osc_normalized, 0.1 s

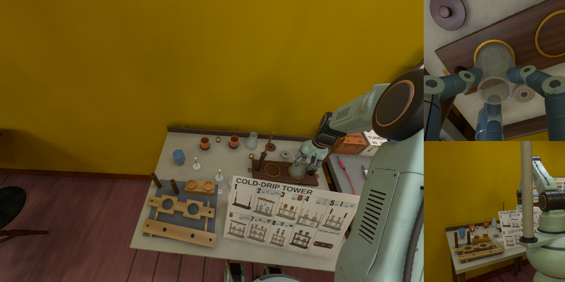R 484 -146 844, 0 0 -100, 79 61 0, 34, tips 0 -24 146, 22 12 146, -22 13 146. Base. Head 6 52. Camera 47 218 1516, 61 6 -79, 10 -99 0

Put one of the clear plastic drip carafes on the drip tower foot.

[0.001, 0.000, -0.005, 0.000, 0.000, 0.000, 0.71, 0.000, -0.073, 0.025, 0.092, 0.065, 0.041, -0.082, 0.044, 0.032, 0.000, 0.000, 0.000, 0.000, 0.000]
